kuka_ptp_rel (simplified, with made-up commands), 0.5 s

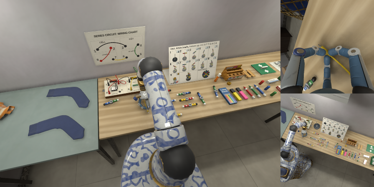R joints 0 66 -4 79 2 69 -5, 453 -29 7, -56 -1 -83, 83 2 -56, 9, tips 0 -13 133, 11 6 133, -11 6 133. Torso joints 576. Base. Head -14 53. Camera 12 133 812, 58 -15 -80, -24 -97 0

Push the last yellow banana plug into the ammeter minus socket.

PTP_REL {A1 -0.04, A2 -1.01, A3 -0.03, A4 0.71, A5 -0.03, A6 0.27, A7 -0.01}
GRIP(2.7)
SET_thumb({thumb_x 0.0, thumb_y 3.3, thumb_z -0.9})
SET_index({index_x -1.1, index_y -1.4, index_z -2.2})
SET_middle({middle_x 1.5, middle_y -0.5, middle_z -2.4})
